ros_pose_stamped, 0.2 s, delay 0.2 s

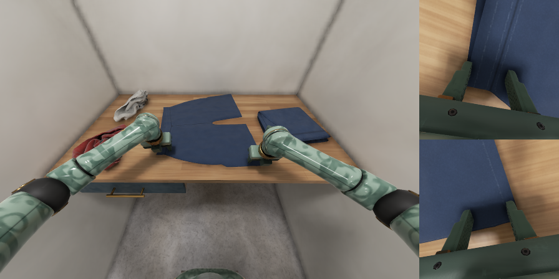R 531 -204 817, 35 1 -94, 0 -100 -1, 50. L 594 215 817, 33 4 -94, 11 -99 0, 50. Base. Head 0 46. Camera 170 0 1315, 70 0 -72, 0 -100 0
right_pose: {position: {x: 0.5308, y: -0.2040, z: 0.8170}, orientation: {x: -0.984, y: 0.000, z: -0.179, w: 0.004}}
right_gripper: {position: 0.0499}
left_pose: {position: {x: 0.5938, y: 0.2152, z: 0.8174}, orientation: {x: -0.984, y: -0.054, z: -0.170, w: 0.009}}
left_gripper: {position: 0.0501}
base: {forward: 0.0000, left: 0.0000, turn_left: 0.000}
head: {pan: -0.001, tilt: 0.799}

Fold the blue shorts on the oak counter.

right_pose: {position: {x: 0.5311, y: -0.2012, z: 0.8135}, orientation: {x: -0.984, y: -0.003, z: -0.179, w: 0.009}}
right_gripper: {position: 0.0469}
left_pose: {position: {x: 0.5942, y: 0.2127, z: 0.8137}, orientation: {x: -0.984, y: -0.058, z: -0.170, w: 0.009}}
left_gripper: {position: 0.0471}
head: {pan: -0.001, tilt: 0.801}
